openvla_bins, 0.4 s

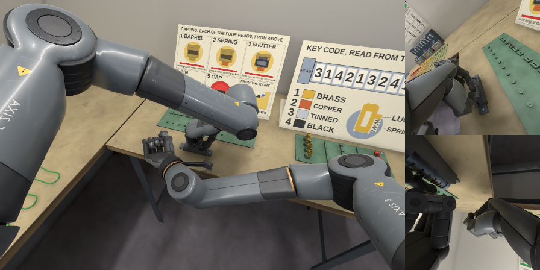R -142 -18 579, -29 -92 26, -59 38 71, 0, tips 38 63 102, 25 42 64, 6 40 65, -13 37 59. L -10 33 620, 0 69 72, 99 10 -10, 0, tips 17 -38 107, 24 -53 109, 6 -44 71, -13 -41 64. Base. Head 6 46. Camera 1322, 0 -69 -72

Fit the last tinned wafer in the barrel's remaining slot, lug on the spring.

128 128 128 128 128 128 0 128 128 128 128 128 128 128 128 128 128 128 128 128 128 128 128 128 128 16 128 130 128 129 124 128 128 128 129 128 128 129 128 128 128 128 128
